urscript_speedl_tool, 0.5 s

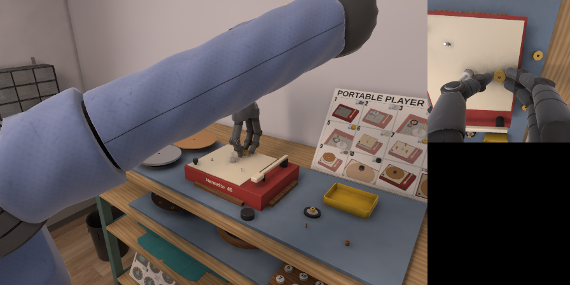R 95 418 933, 0 100 0, 66 0 75, 24, tips 0 -24 176, 15 23 178, -15 22 178. Base. Camera 506, -1 39 92, 100 3 0

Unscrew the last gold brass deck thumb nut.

speedl(in_tool([0.000, 0.000, 0.002, 0.00, 0.00, -0.05]), a=5)
rq_move(232)
set_thumb([0.000, 0.009, 0.000])
set_index([0.000, -0.008, -0.001])
set_middle([0.000, -0.009, 0.001])
set_base([0.000, 0.000, 0.000])
